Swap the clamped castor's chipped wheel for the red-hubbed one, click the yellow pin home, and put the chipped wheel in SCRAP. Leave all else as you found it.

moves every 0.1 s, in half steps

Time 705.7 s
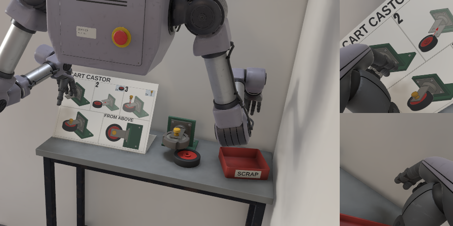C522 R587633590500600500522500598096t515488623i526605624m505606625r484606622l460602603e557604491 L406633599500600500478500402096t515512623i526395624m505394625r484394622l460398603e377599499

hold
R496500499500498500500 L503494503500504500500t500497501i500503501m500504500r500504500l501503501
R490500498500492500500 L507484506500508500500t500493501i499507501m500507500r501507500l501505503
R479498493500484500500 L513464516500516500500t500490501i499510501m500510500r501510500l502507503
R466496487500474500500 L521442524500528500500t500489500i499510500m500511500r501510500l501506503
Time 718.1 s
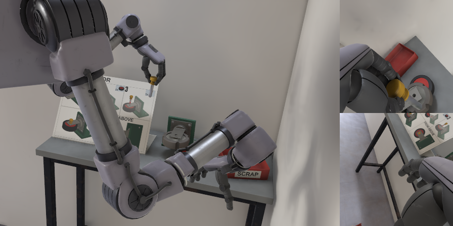C522 R544641463499600501441499581096t515476617i527619616m505620617r482620614l458614594e492605407 L493601582501600502402500522005t513461622i522437625m505446623r489447622l470445610e416595546

L435446488t509468483i498530487m500508497
L457464491
L474480496
L488490499
hold
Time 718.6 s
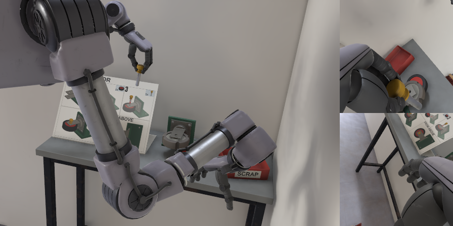C522 R544641463500600501441499581096t515476617i527619616m505620617r482620614l458614594e492605407 L480590579500600501402500522004t514461622i522437625m505447624r489447622l470445610e401591555

hold
hold
B501500501
B503501507
B507502517
Lt509467483i497531486m500506497 B513504530
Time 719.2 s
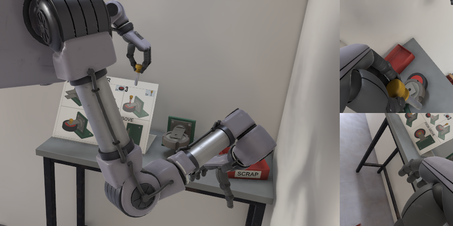C522 R544641467500600501439499579096t515476617i527619616m505620617r482620614l458614594e494605409 L478590581500600500402500520004t514461622i522437625m505447624r489447622l470445610e400591556

B519506542
B523508552
B527510561
B530511568
B532512574
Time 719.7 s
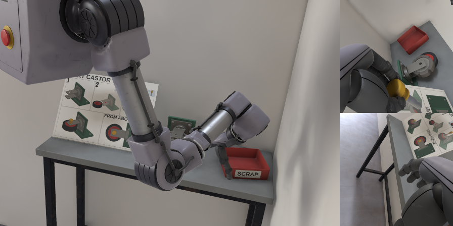C522 R546641502500600500424499566096t515476617i527619616m505620617r482620614l458614594e508605436 L458590601500600500400500500004t514461622i522437626m505447624r489447622l470445610e386591560

B533513577
B533512577
B534512577
B533512575
B531512571
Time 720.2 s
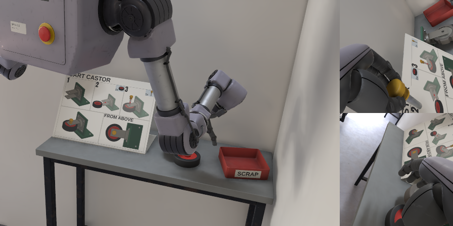C522 R536641551500600500409500541096t515476617i527619616m505620617r482620614l458614594e518605477 L423590621500600500404500472004t514461622i522437626m505447624r489447622l470445610e366591562

B527510563
B523508554
Lt509468483i497532485m500505498 B518506542
B513505531
B508503519
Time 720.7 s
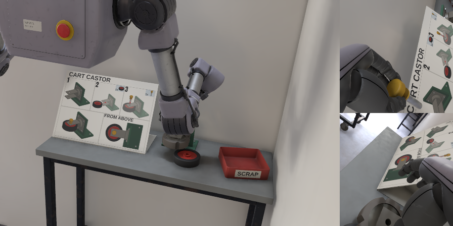C522 R522641580499600500403499525096t515476617i527619616m505620617r482620614l458614594e518605505 L399590629500600500411500455004t515461622i522437625m505447624r489447622l470445610e352591560

hold
hold
hold
hold
hold
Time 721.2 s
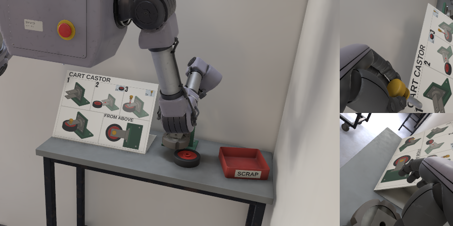C522 R520641582499600500403499523096t515476617i527619616m505620617r482620614l458614594e518605506 L396590629500600500412500453004t516462622i522437625m505448624r489447622l470445610e352591560

hold
R500502500
R501510502
R501524502 Lt507468484i497532484m500503498
R503548505
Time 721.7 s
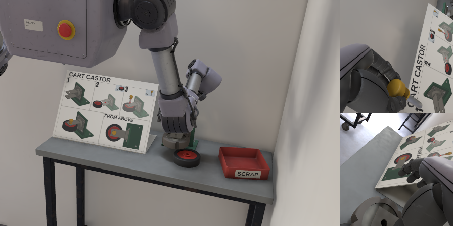C522 R520645583499600500403499523096t515476617i527619616m505620617r482620614l458614594e517605507 L396590629500600500412500453004t515462622i522437625m505448624r489447622l470445610e352591560

R504568507
R502572507
R501566502
R500552500
R500532500
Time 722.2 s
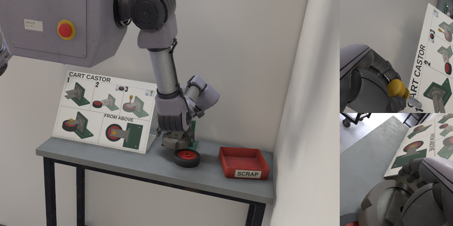C522 R521660584499600500403499523096t515476617i527619616m505620617r482620614l458614594e514605509 L396590629500600500412500453004t515462622i522437625m505448624r489447622l470445610e352591560

R500516500
hold
hold
hold
Rt500497500m500493506r501494506
R500500500500498500500t501505503m500486505r502483506
